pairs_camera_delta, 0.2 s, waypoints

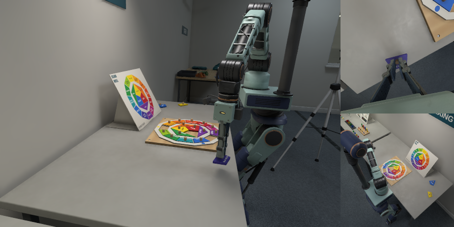R 180 133 768, -5 96 28, 48 -22 85, 11. Base. Camera 427, 4 -96 -29

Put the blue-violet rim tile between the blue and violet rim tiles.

position x=+2 y=-16 z=+16 rotation rx=+0.6 ry=-14.1 rz=-5.1 grip=-11 | base forward=+0 left=+0 turn_left=+0.0
